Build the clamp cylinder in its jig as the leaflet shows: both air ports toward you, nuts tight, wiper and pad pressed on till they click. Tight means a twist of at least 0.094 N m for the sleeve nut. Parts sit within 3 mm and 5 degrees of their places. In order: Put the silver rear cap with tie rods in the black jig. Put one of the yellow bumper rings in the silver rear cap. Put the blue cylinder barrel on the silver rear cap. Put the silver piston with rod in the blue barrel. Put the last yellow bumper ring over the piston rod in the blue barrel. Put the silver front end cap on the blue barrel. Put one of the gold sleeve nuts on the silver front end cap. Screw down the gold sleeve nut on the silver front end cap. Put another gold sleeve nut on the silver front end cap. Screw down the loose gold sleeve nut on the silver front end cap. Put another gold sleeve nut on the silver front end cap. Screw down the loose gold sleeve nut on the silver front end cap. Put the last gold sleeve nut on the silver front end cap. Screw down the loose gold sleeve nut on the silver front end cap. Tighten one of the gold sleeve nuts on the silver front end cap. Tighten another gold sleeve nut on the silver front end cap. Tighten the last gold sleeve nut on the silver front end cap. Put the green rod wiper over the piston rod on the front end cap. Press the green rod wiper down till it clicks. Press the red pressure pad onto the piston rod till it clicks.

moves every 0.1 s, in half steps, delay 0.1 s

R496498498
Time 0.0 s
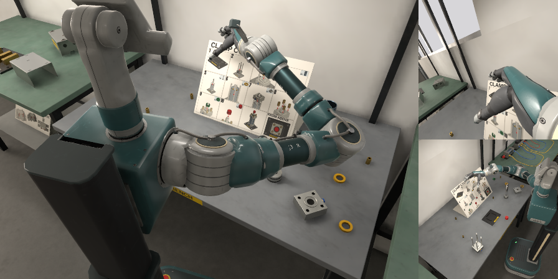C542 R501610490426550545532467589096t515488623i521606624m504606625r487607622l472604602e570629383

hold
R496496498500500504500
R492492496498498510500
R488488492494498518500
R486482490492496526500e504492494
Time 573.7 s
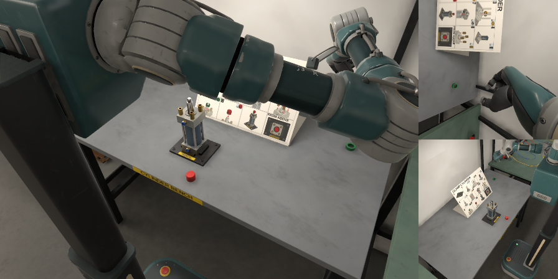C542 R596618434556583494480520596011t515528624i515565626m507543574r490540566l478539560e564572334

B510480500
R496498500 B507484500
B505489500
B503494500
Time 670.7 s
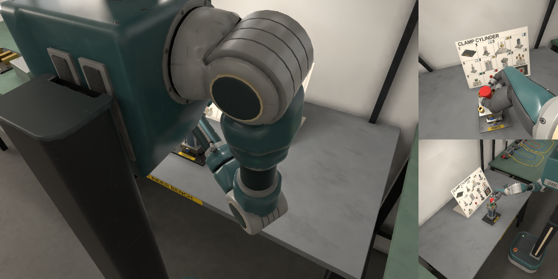C542 R479634448463571559586502551014t517527624i515566625m507545563r490543556l478541551e516627339

R498512498
R498514498
R498518498
R498518500t500533487r500500499
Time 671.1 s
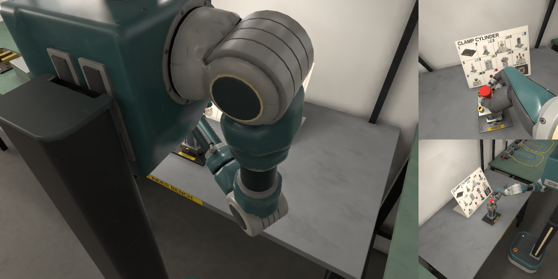C542 R479636448463571560586502551014t519527624i515566625m507545563r490543556l478541551e516627339

R498518500
R498518500
Rt498533487
hold
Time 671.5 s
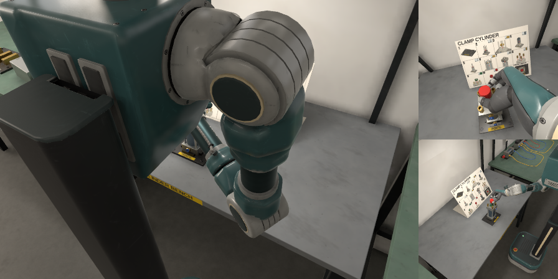C542 R479637448463570560586501551014t520527624i515565624m507545563r490543556l478541550e516627338

Rt497534487
hold
R498510500
R498498500e504498506
R498494500
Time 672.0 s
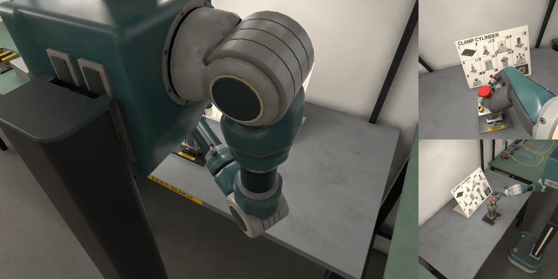C542 R479636448463571560586501551014t519526624i515565624m507545563r490543556l478541550e516627338

R498494500
R498496498500500502500
hold
hold
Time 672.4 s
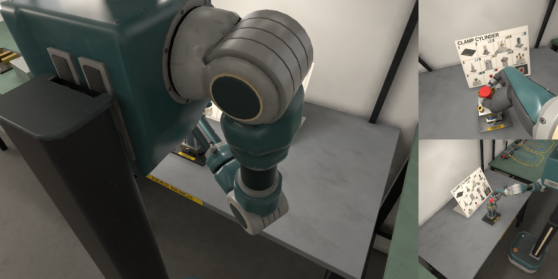C542 R479636448463571559586502551014t515526624i515566625m507545563r490543556l478541550e517627339

hold
R500496500
R500494500
hold
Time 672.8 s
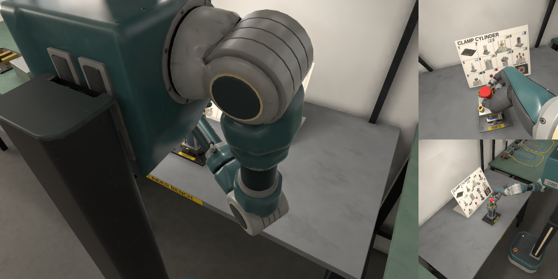C542 R479636448462571559586503551014t514527624i515566625m507545563r490543556l478541550e517627339

hold
Rt502530489i505471488
Rt501514496i503486496
Rt500499500i499500500
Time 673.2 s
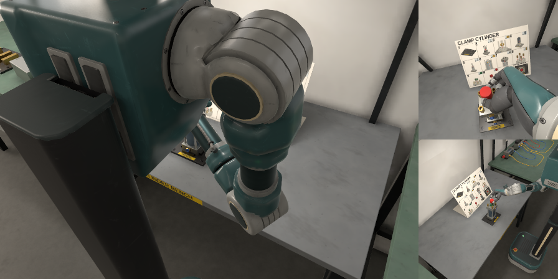C542 R478635448462571559586503551014t514527624i517566625m507545563r490543556l478541550e517627339

Ri498501500
Rt500499500i499501500
Rt501499500i500502500
Rt501498500i500504500
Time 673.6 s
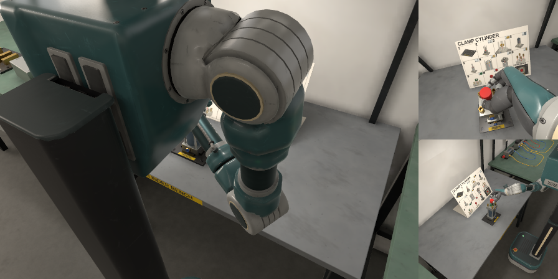C542 R479635448462571560586503551019t513523624i515568625m507545563r490543556l478541550e517627339

Rt502491500i500510500m500499505r500498504l501498502
Rt502490500i500510500m500498507r500499503l501498505
Rt501493500i500506500m500498508r500498506l500499504
Rt500498500i500502500m499500506r500499504l500499506
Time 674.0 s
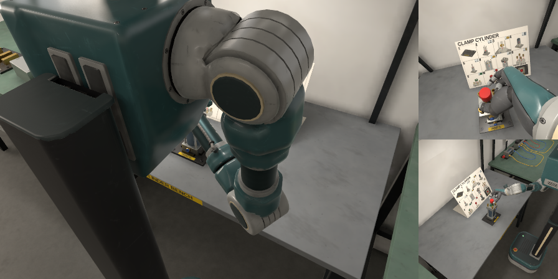C542 R479635448462571560586503551031t515514624i515578625m507544569r490541559l479539554e517627339

hold
Rt500501500m500500502r500500502l501500504
Rm500500501r500500502
R496502498m500500501r500500502
R498498496r500500502
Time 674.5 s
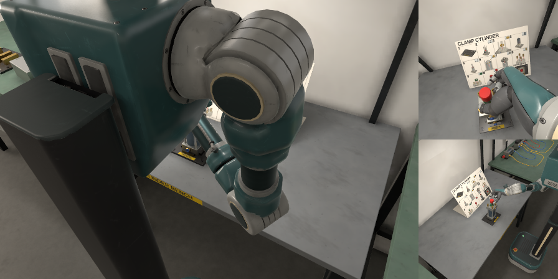C542 R479635448462571559586503551032t515514624i515579625m506543574r490540564l479539560e517627339

R500490492r500500502
R506476484
R510460476
R519446466e514500492
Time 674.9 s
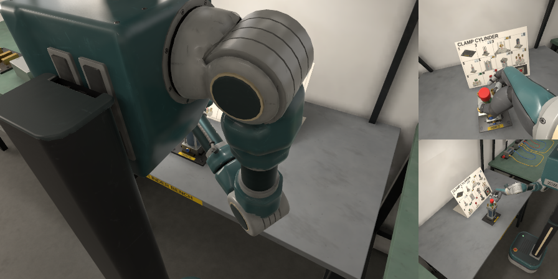C542 R480632446462571559586503551032t515514624i515579625m506544574r490540566l479539560e517627338

R525438456e518500488
R529434448e520500484
R529432444e518500482
R529434444e518498486
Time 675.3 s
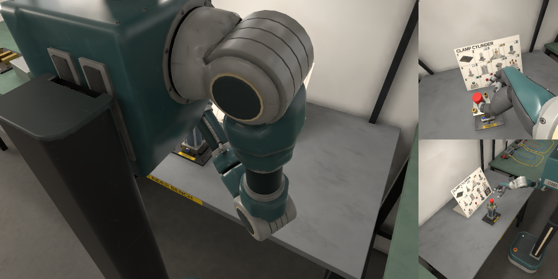C542 R485619437462571560586503551032t515514624i515579625m506544574r490540566l479539560e521627335

R529438446e514498490
R523452456e510498494
R514468470e506500498
R504482486e502498500
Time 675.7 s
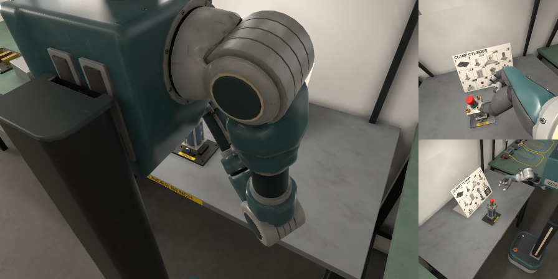C542 R491608427462571560586503551032t515514624i515579625m506544574r490540566l479539560e524627333

hold
R496498500
hold
hold
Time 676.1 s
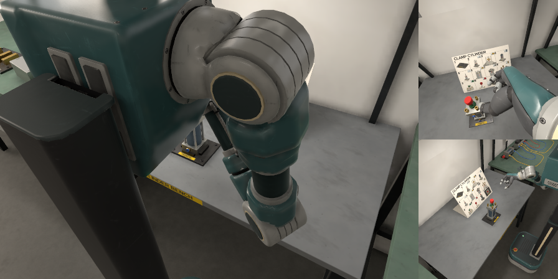C542 R492607426462571560586503551032t515514624i515579625m506544574r490540566l479539560e524627333

hold
hold
hold
hold
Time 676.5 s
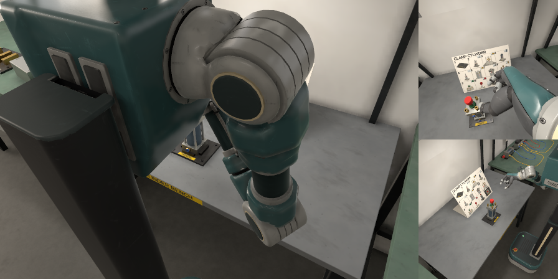C542 R492607426462571560586503551032t515514624i515579625m506544574r490540566l479539560e524627333

hold
hold
hold
hold
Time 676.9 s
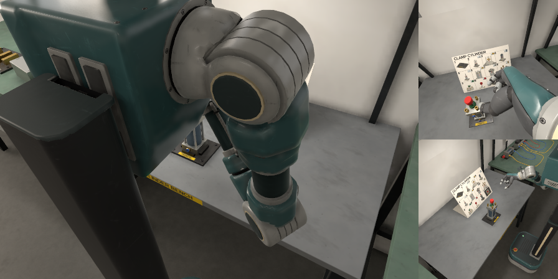C542 R492607426462571560586503551032t515514624i515579625m506544574r490540566l479539560e524627333

done
